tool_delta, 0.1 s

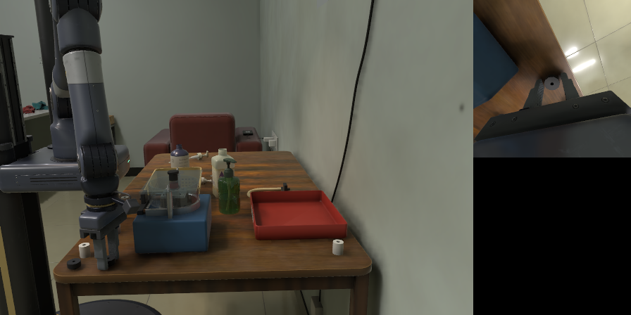R -291 398 752, 0 100 0, -20 0 -98, 37. Base. Camera 414, 0 23 97, 100 2 0

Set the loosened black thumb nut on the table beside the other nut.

R500499500500500500505 B500500500
